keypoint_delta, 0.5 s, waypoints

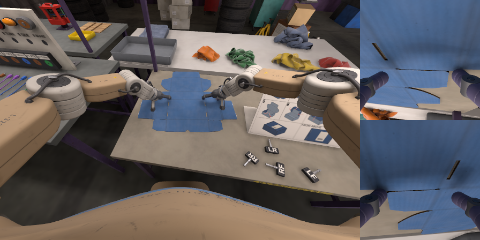R 190 529 527, -18 83 52, -98 -15 -9, 77, tips 0 -47 146, 0 46 146. L -112 530 531, 19 79 58, -98 14 13, 75, tips 0 46 145, 0 -46 147. Base. Head 0 55. Camera 552, 0 82 57, 100 0 0

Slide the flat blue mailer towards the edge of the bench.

R491493459497518463506516475t500501499i500500500 L489491474501523464508517461t500501501i500499500 B500500500
